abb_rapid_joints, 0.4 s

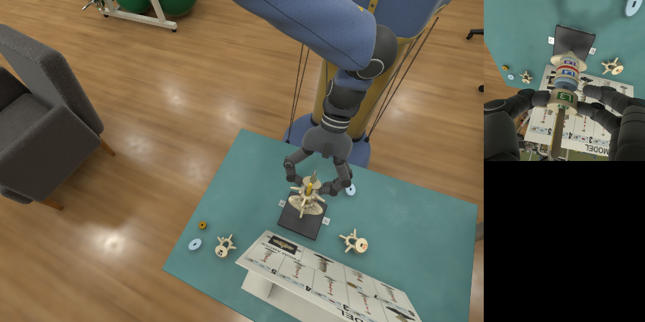R joints 105 0 -118 119 -68 -28 99, 639 145 218, 49 7 -87, -30 95 -10, 45, tips 0 -34 160, 15 39 163, -15 28 160. Torso joints 751. Base. Camera 927 216 871, -34 -36 -87, -57 81 -11
MoveAbsJ [105.1,-0.2,-118.4,119.1,-68.3,-28.2,98.9], vmax, fine, tool0;
g_MoveTo 45.1;
Set_thumb [0.0,-34.0,159.9];
Set_index [15.2,39.3,162.9];
Set_middle [-15.2,28.0,159.6];
Set_torso [751.4];
Set_base [0.0,0.0,0.0];

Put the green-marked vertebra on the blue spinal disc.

MoveAbsJ [103.6,-1.1,-120.0,118.8,-68.1,-31.1,99.4], vmax, fine, tool0;
g_MoveTo 30.0;
Set_thumb [0.0,-26.9,157.3];
Set_index [15.2,39.6,163.0];
Set_middle [-15.2,17.5,155.5];
Set_base [-0.1,0.0,0.0];
